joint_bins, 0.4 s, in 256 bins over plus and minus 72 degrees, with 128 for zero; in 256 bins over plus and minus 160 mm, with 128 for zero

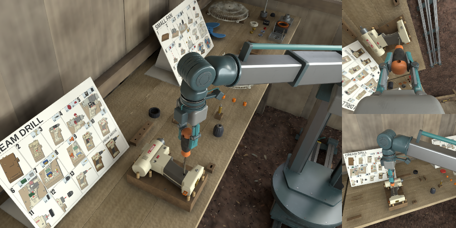R joints 35 104 211 211 0 -104 168, 750 -495 257, 0 0 -100, 39 92 0, 31. Torso joints 607. Base. Camera 1345 -275 920, -67 -31 -67, -46 89 5

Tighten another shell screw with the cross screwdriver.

128 128 128 128 128 128 99 60 128 128 128 128
